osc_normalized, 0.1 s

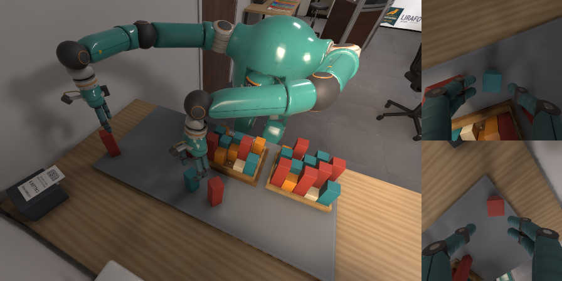R 620 -409 941, 0 0 -100, -55 -83 0, 54, tips 0 -36 145, 12 35 147, -12 35 146. L 609 -68 887, 16 -6 -99, -34 -94 0, 54, tips 0 36 145, 12 -35 147, -12 -35 146. Base. Camera 900 151 1406, -61 -31 -73, -48 88 2

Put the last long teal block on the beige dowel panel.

[0.026, -0.042, -0.031, -0.002, -0.001, 0.022, 0.13, 0.000, 0.000, 0.000, 0.000, 0.000, 0.000, 0.000, 0.000, 0.000, 0.000, 0.000, 0.000, 0.000, 0.000, 0.000, 0.13, 0.000, 0.000, 0.000, 0.000, 0.000, 0.000, 0.000, 0.000, 0.000, 0.000, 0.000, 0.000]
